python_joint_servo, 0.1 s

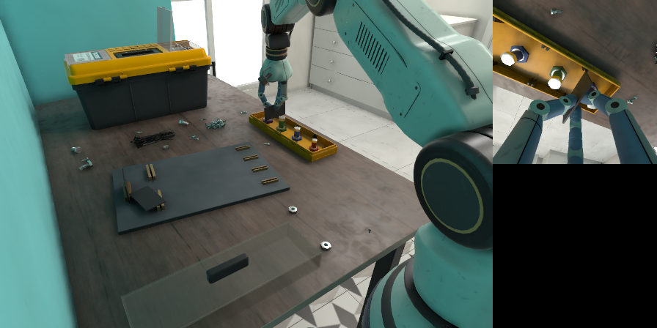R joints 52 49 58 7 61 -20, 386 -538 78, 2 -10 -100, 82 -56 7, 7, tips 0 -5 146, 12 8 148, -12 8 148. Torso joints 161. Base. Camera 91 358 453, 34 -78 -53, -92 -40 -1
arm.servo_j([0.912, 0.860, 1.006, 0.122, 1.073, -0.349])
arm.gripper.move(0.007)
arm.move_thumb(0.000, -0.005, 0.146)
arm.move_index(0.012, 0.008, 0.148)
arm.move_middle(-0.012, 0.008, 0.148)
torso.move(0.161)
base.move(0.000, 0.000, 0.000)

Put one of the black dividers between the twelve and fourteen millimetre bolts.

arm.servo_j([0.907, 0.861, 1.014, 0.112, 1.061, -0.342])
arm.gripper.move(0.000)
arm.move_thumb(0.000, 0.008, 0.138)
arm.move_index(0.010, 0.000, 0.145)
arm.move_middle(-0.009, 0.000, 0.144)
